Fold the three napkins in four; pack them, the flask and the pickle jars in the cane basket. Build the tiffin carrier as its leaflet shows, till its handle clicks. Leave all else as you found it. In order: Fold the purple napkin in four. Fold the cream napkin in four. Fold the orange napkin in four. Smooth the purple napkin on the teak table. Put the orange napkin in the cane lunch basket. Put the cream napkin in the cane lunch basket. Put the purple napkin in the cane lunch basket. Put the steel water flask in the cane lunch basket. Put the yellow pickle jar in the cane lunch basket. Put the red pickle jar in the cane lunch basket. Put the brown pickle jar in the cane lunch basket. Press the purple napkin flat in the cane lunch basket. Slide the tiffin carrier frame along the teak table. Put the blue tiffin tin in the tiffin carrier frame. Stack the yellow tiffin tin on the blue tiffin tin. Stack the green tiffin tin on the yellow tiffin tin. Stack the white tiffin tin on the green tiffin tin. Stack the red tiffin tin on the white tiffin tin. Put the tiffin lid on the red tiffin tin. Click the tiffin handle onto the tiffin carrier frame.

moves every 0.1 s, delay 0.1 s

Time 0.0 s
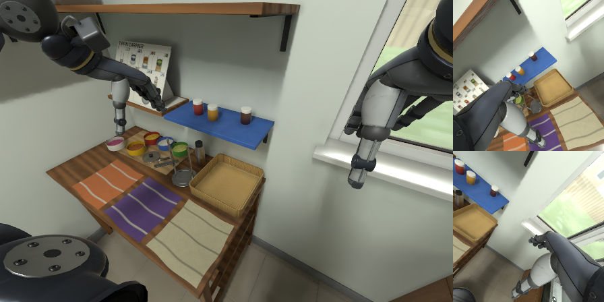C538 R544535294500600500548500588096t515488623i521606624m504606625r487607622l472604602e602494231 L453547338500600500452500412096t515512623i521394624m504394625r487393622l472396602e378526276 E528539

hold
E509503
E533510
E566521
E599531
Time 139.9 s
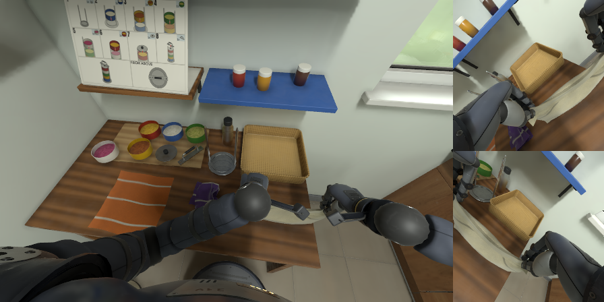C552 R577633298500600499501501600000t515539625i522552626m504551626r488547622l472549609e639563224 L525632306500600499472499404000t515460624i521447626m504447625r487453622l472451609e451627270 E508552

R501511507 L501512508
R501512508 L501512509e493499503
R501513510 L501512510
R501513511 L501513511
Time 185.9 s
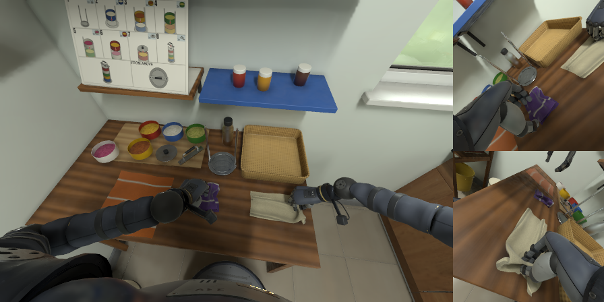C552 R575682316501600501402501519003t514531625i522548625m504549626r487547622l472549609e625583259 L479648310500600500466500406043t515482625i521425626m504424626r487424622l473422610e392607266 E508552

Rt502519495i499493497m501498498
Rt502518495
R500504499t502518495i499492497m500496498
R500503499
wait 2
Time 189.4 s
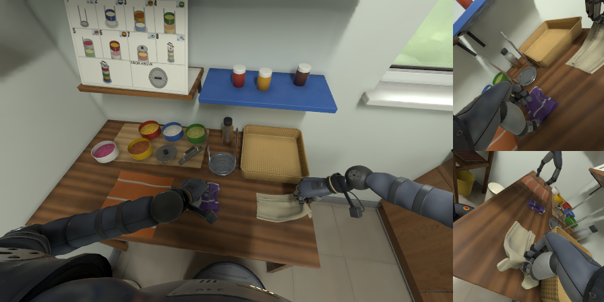C552 R575661315501600500402501519000t514535625i521549625m504550625r487547622l472549609e631571255 L479648309500600500466500406043t515482625i521425626m504424626r487424622l473422610e392607266 E508552

R500474500
R500475500
R501475500
R501475500
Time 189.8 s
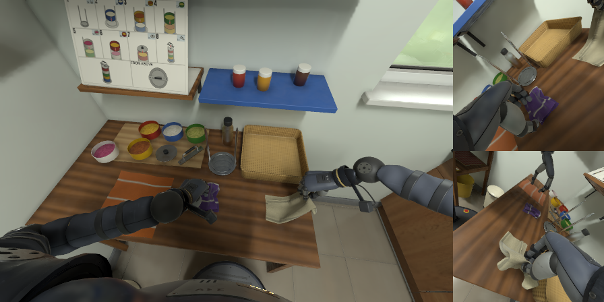C552 R575650315501600500402501519000t514535625i521549625m504550625r487547622l472549609e634567252 L479648309500600500466500406043t515482625i521425626m504424626r487424622l473422610e392607266 E508552

R501475500
R500475501
R501476500
R501478500e503488497
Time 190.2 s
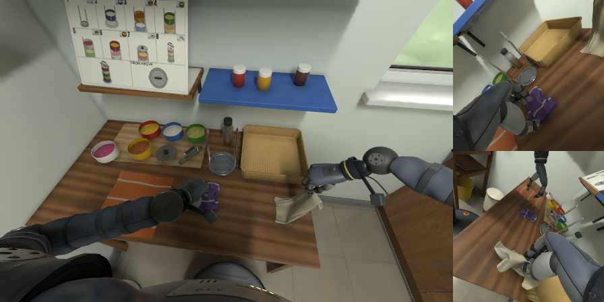C552 R575639315501600500402501519000t514535625i521549625m504550625r487547622l472549609e635563249 L479648309500600500466500406043t515482625i521425626m504424626r487424622l473422610e392607266 E508552

R501479500
R501480500
R500481500
R500482500
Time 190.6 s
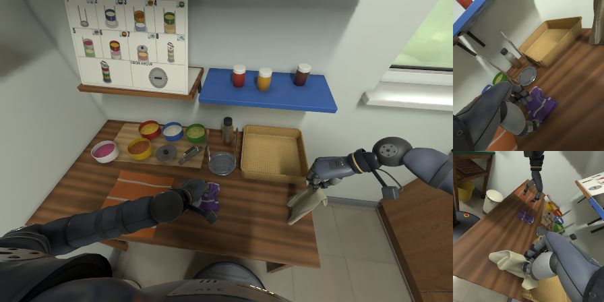C552 R576630315501600500402501519000t514535625i521549625m504550625r487547622l472549609e636559248 L479648309500600500466500406043t515482625i521425626m504424626r487424622l473422610e392607266 E508552

R501486500
R501492500
R500497500
hold
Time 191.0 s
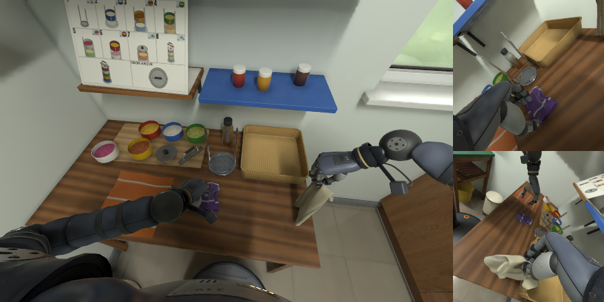C552 R576626315501600500402501519000t514535625i521549625m504550625r487547622l472549609e637557247 L479648309500600500466500406043t515482625i521425626m504424626r487424622l473422610e392607266 E508552

hold
hold
hold
hold
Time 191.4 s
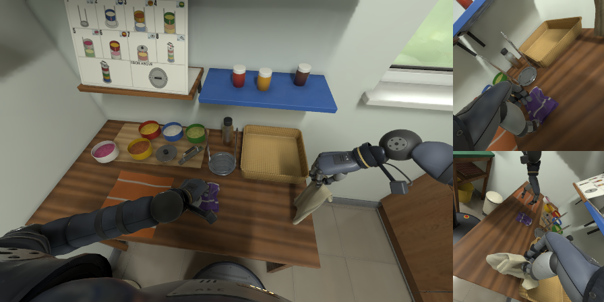C552 R576626315501600500402501519000t514535625i521549625m504550625r487547622l472549609e637558247 L479648309500600500466500406043t515482625i521425626m504424626r487424622l473422610e392607266 E508552

R500501500
R499506500
R498512500
R497515500
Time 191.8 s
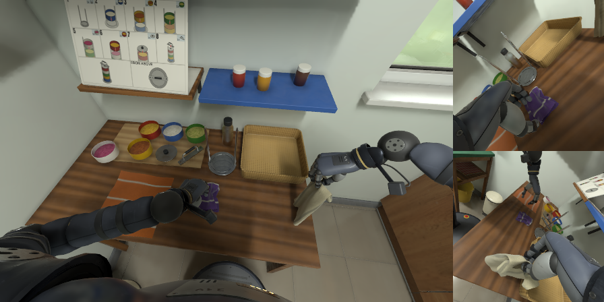C552 R575628315501600500402501519000t514535625i521549625m504550625r487547622l472549609e637558248 L479648310500600500466500406043t515482625i521425626m504424626r487424622l473422610e392607266 E508552

R497516500
R492515501
R487513501
R484513502
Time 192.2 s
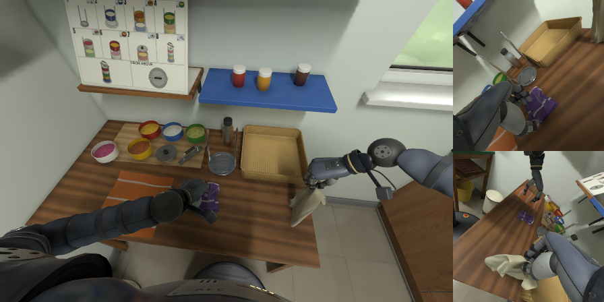C552 R572635316501600500402501519000t514535625i521549625m504550625r487547622l472549609e635561251 L479648309500600500466500406043t515482625i521425626m504424626r487424622l473422610e392607266 E508552

R483513502
R482513502
R481513502
R482514502e493504515
